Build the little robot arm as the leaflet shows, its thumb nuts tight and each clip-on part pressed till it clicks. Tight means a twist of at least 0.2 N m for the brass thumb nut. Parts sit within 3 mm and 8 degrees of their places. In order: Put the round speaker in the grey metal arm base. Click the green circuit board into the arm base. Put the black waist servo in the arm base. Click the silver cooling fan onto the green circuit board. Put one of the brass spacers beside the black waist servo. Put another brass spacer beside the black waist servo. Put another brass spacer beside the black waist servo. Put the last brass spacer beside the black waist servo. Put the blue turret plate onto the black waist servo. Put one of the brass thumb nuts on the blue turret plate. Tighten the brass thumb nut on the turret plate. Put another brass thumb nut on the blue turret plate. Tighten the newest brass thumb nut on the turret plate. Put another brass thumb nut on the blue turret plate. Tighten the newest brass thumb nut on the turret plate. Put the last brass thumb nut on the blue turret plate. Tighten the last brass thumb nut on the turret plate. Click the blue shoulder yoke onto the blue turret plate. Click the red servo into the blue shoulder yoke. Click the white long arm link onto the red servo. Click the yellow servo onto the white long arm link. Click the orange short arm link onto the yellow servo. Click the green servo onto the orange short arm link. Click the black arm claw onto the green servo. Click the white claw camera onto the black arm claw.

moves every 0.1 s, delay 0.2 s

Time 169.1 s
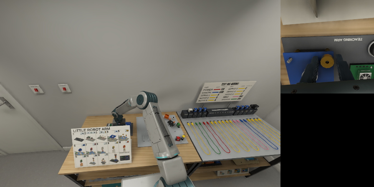C535 R451698387499600501400500491034e509581353

hold
R500500500
R500500500500504500500
R500500500500525500500
R500500500500548500500
R500500500500562500500
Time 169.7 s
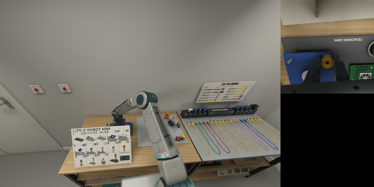C535 R451698386500600501400500493024e508581352

R501500500500564500500
R501500500500564500500
R501500500500564500500
R501500500500564500500
R501500499500564499500
